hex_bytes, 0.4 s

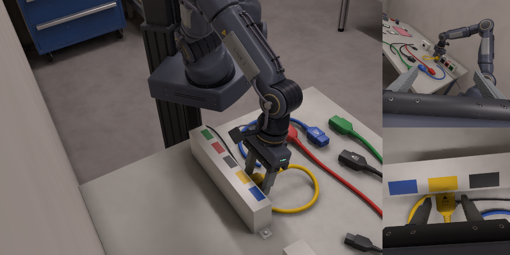R 73 762 660, -24 96 -12, -45 0 89, 58. L 362 526 1216, -46 7 -89, -83 -37 40, 110. Camera 807, -7 66 75, 99 11 0

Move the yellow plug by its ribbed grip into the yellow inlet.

84984C5428018007FE1CE8008007FB802801800000
